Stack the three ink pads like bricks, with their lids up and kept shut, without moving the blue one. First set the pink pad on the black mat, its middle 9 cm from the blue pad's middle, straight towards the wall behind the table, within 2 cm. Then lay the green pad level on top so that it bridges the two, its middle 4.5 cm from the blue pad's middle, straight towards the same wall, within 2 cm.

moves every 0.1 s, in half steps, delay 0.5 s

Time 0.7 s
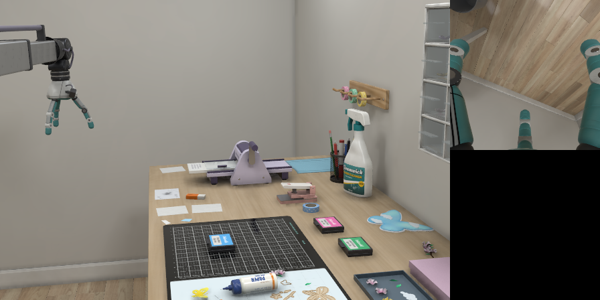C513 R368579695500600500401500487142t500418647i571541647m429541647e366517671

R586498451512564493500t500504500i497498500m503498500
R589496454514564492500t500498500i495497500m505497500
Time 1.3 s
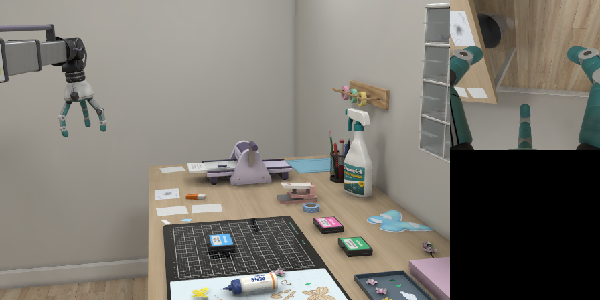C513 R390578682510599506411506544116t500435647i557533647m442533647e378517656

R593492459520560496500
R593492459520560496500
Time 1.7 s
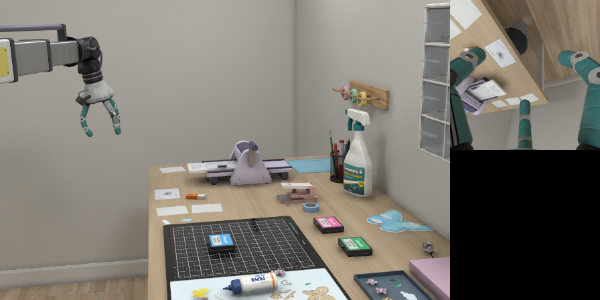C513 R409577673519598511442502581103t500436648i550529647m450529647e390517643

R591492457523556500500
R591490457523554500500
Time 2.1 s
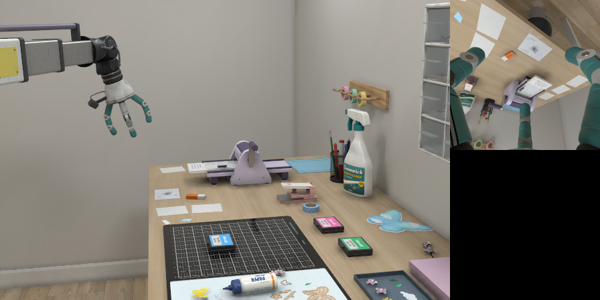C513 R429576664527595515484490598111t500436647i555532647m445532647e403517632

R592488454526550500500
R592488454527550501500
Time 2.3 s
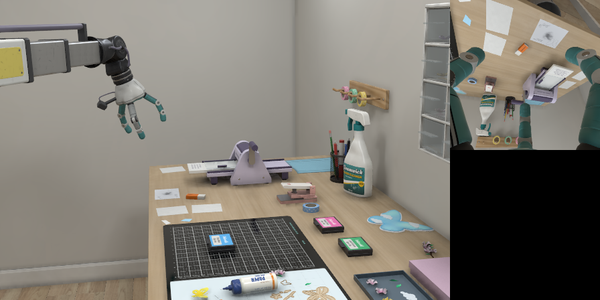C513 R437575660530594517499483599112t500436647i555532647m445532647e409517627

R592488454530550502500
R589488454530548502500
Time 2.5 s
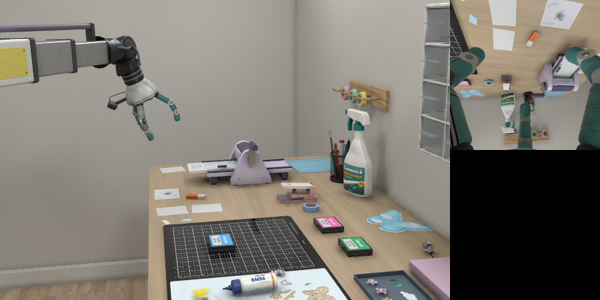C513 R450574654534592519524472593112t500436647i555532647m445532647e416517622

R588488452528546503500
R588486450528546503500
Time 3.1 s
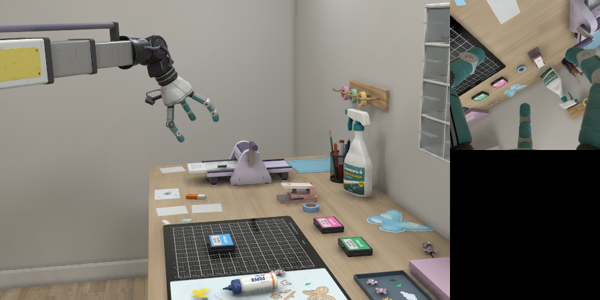C513 R479570639545586524568450554112t500436647i555532647m445532647e436517605

R584486445534542504500
R584484445535542505500
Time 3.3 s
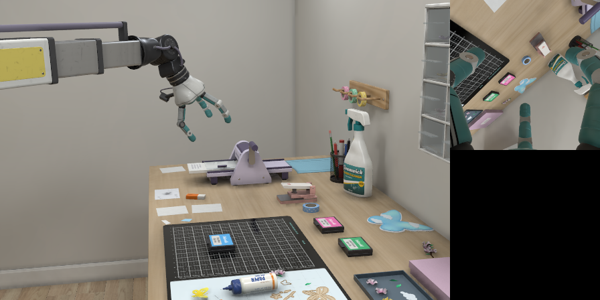C513 R486569635547585525574447540112t500436647i555532647m445532647e442517600

R583486443533540506500
R583484443533540506500
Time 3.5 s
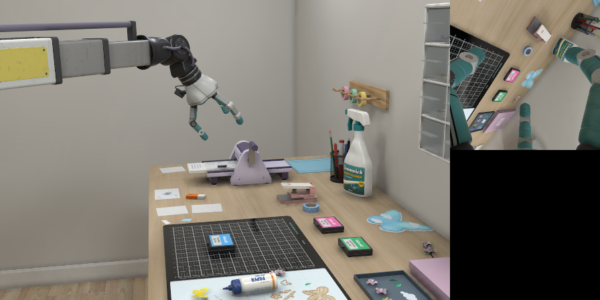C513 R498567628551582527581444516112t500436647i555532647m445532647e449517595

R583484443536540507500
R582484442536538507500
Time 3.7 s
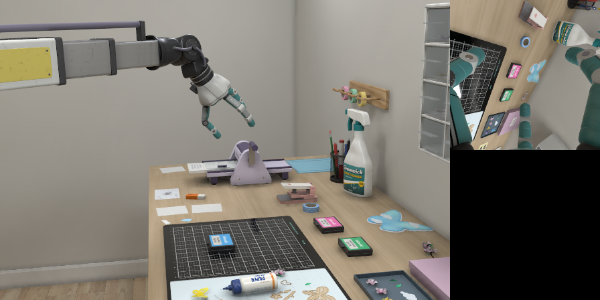C513 R505566624553580529583445501112t500436647i555532647m445532647e455517589

R582484439538538508500
R580482440539538507500
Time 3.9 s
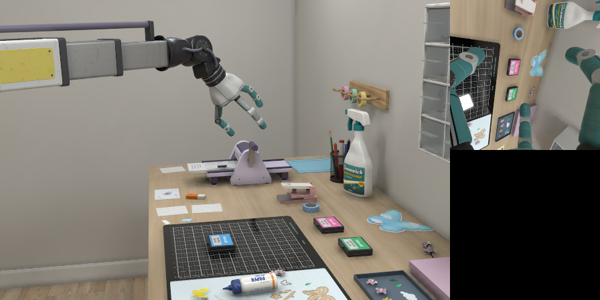C513 R517564616557577531582449476112t500436647i555532647m445532647e461517583

R574484445536534507500
R564486451531528506500
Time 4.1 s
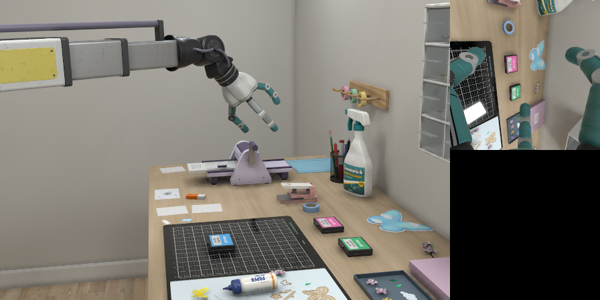C513 R526563610559574532579455457112t500436647i555532647m445532647e468517577

R550488460525522506500
R536490471518516503500
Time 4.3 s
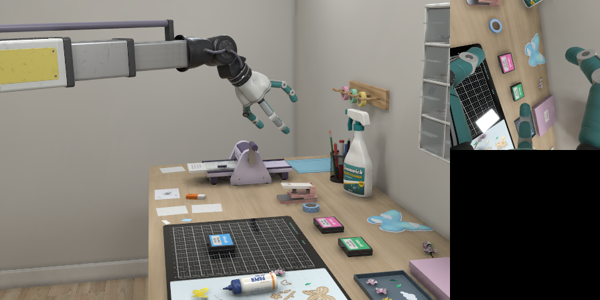C513 R535561604562571533573465441112t500436647i555532647m445532647e474517571

R520494484511510501500
R509498492
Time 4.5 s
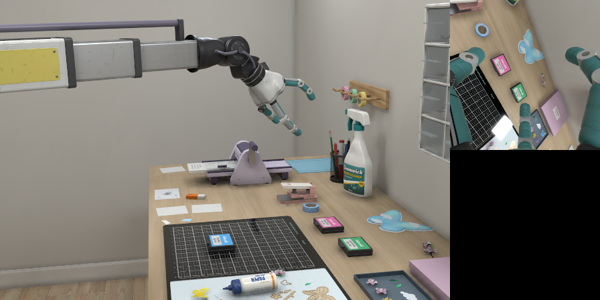C513 R543559597564568535564477427112t500436647i555532647m445532647e481517565

hold
R498500501500500500500
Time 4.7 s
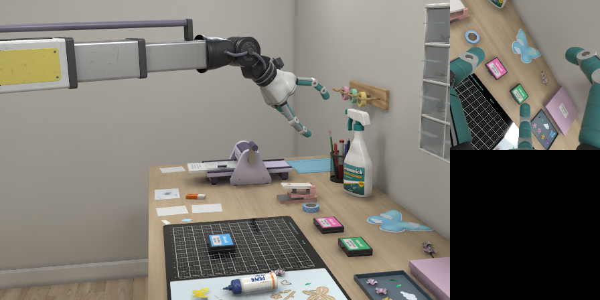C513 R550558592566566536557487419112t500436647i555532647m445532647e486517560

hold
R500502500
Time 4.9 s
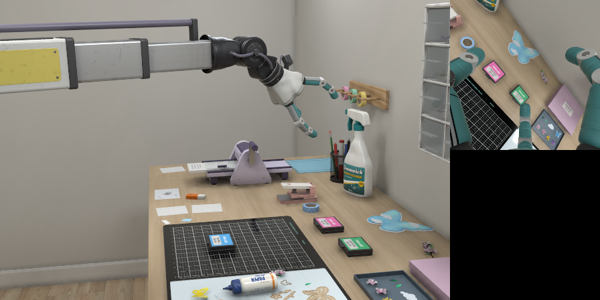C513 R553557589567565536553492416112t500436647i555532647m445532647e489517557

R500512500e500512500
R500524500e498526501
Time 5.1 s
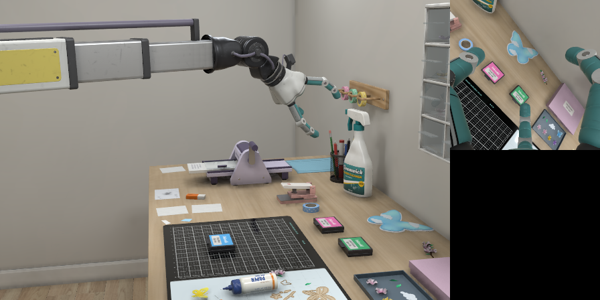C513 R554557589567564536552493415112t500436647i555532647m445532647e490517556

R500536500e498536501
R500546500e503540503
R500556500e505544503
R500556500e505544503
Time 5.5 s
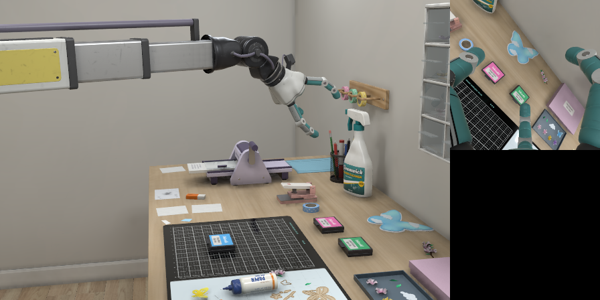C513 R554557589567564536552493415112t500436647i555532647m445532647e490517556

R500552500e501544502
R500550500e501544502
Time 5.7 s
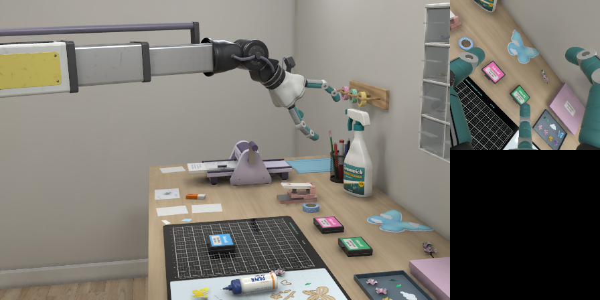C513 R554559589567564536552493415112t500436647i555532647m445532647e490520556

R500550500e501544502
R500552500e501544502
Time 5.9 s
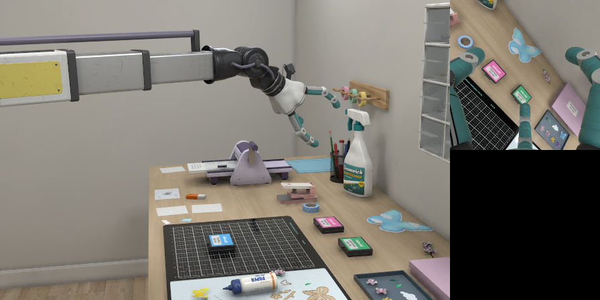C513 R554562589567564536552493415112t500436647i555532647m445532647e490524556

R500550500e501544502
R500552500e501544502
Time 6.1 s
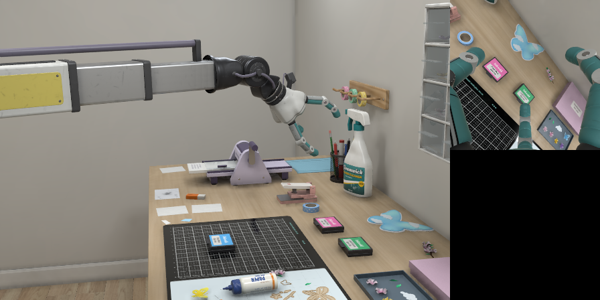C513 R554570589567566536552493415112t500436647i555532647m445532647e490529556

R500552500e501544502
R500552500e501544502
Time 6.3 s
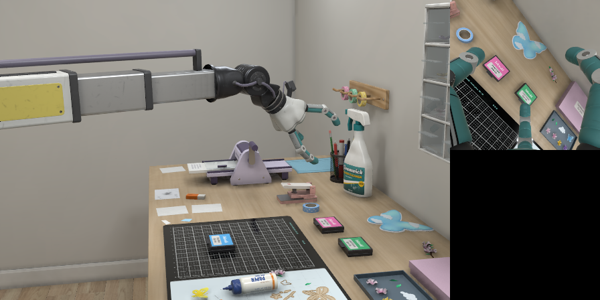C513 R554575589567566536552493415112t500436647i555532647m445532647e491534556

R500548500e498544501
R500550500e498544501
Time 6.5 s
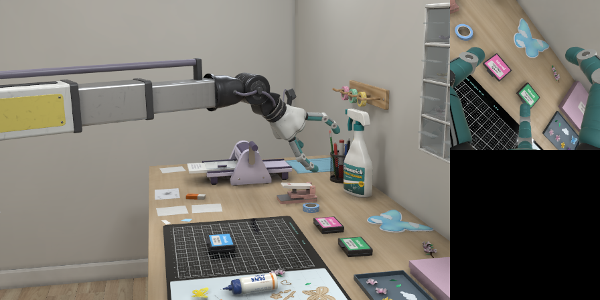C513 R554580589566566536552493415112t500436647i555532647m445532647e491539556

R500550500e500544500
R500544500e497544500
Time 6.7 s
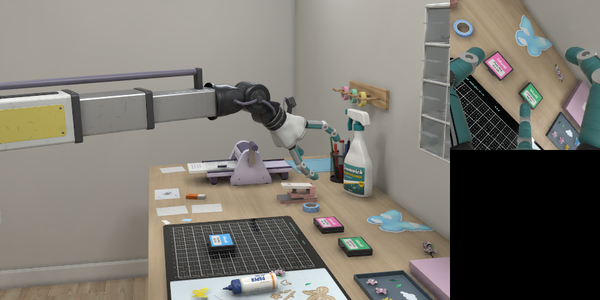C513 R554585589566566536552493415112t500436647i555532647m445532647e491544556

R500534500e493540498
R500520500e496524498
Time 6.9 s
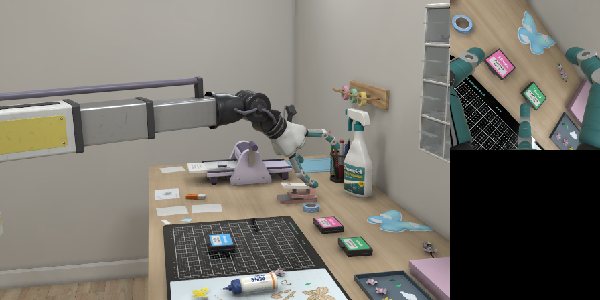C513 R554590589566566536552493415112t500436647i555532647m445532647e491549556

R500506500
hold
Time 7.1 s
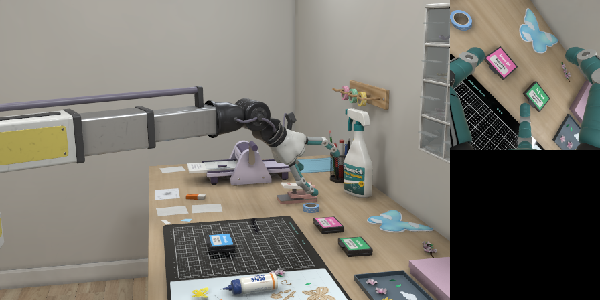C513 R554595589567566536552493415112t500436647i555532647m445532647e491554556

hold
hold
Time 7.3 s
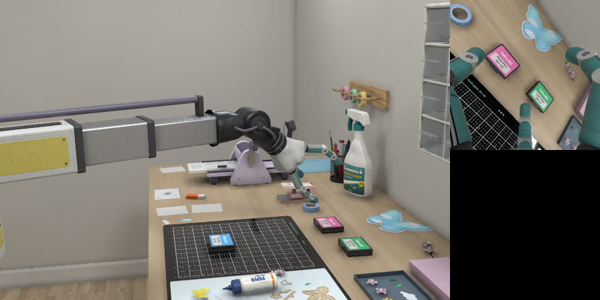C513 R554599589567565536552493415112t500436647i555532647m445532647e490559556

R505512503497500505500
R513524510490500513500
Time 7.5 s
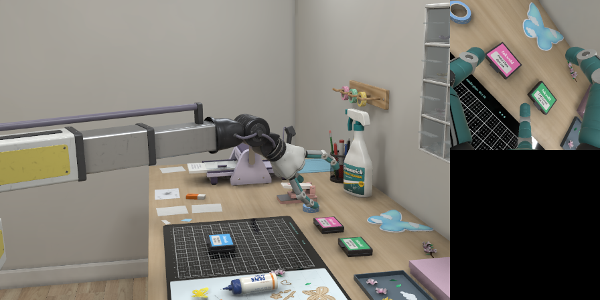C513 R554602589567564536552493415112t500436647i555532647m445532647e490562556

R521538516484500521500
R525544521480500526500
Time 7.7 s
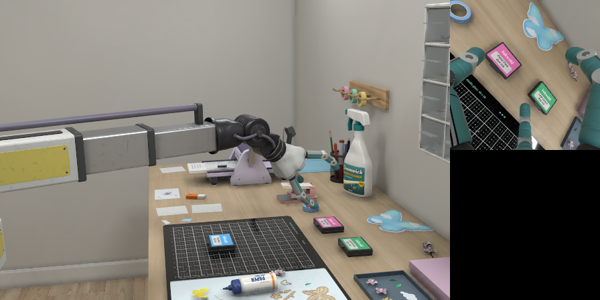C513 R554602589567564536552493415112t500436647i555532647m445532647e490562556

R529546523480500529500
R528544521480500529500
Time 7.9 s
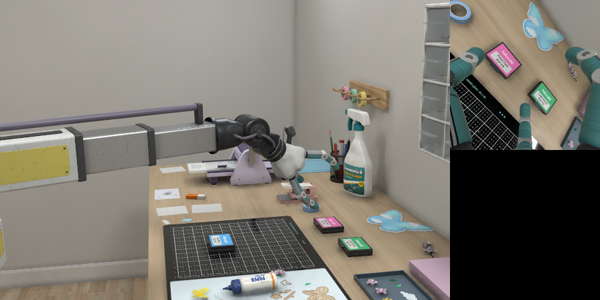C513 R554602589567565536552493415112t500436647i555532647m445532647e490562556

R528540521480498529500
R528534521480498529500
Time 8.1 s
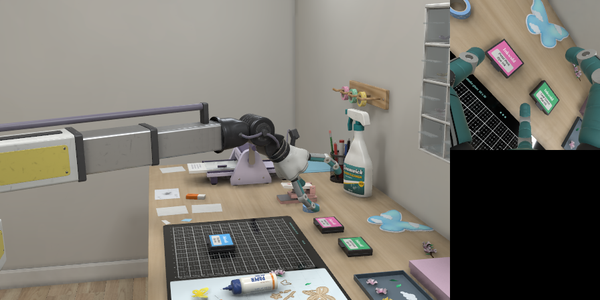C513 R556605590563570533553493415112t500436647i555532647m445532647e493562558

R528530521478500530500
R526526523478500530500
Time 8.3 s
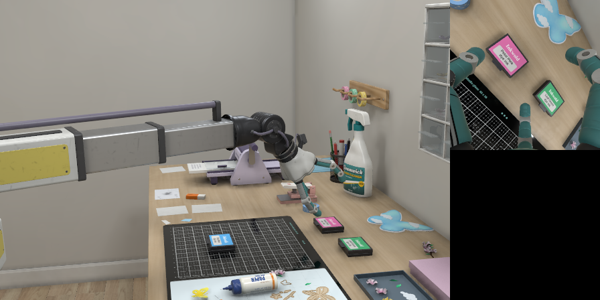C513 R558610592555579528553492416112t500436647i555532647m445532647e500562563

R528520521480498529500
R526514520480498529500
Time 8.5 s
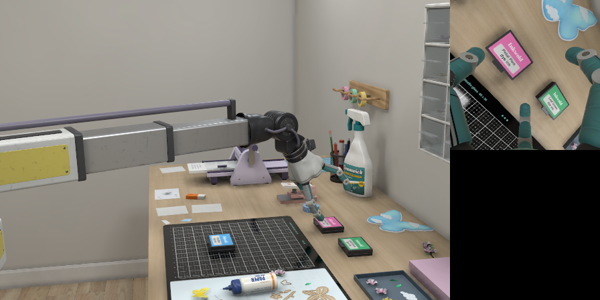C513 R561615594546586522554492417112t500436647i555532647m445532647e508562569

R522510518483500527500
R520506515485500523500
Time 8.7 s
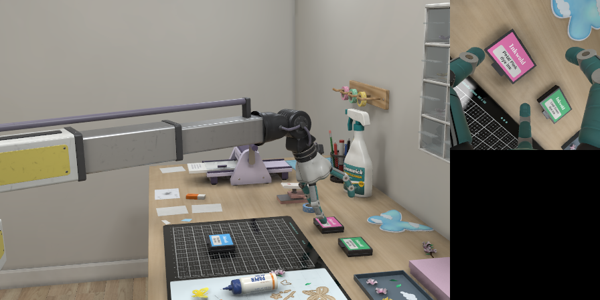C513 R564619597537592515556491418112t500436647i555532647m445532647e517562574

R514502511488498517500
R509500508492498512500
